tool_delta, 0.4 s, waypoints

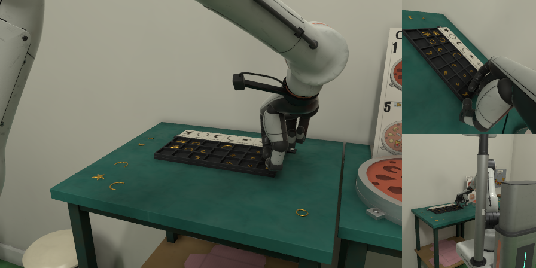R 142 323 687, -7 100 1, 4 -1 100, 10, tips 24 44 154, 25 89 157, 9 61 103, -14 58 91, -31 56 83. Base. Camera 1198, -1 34 94, 100 2 0

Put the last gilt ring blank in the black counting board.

R457372502500500502501t500500500i500500500m499500503r500500502l501500501 B500500500
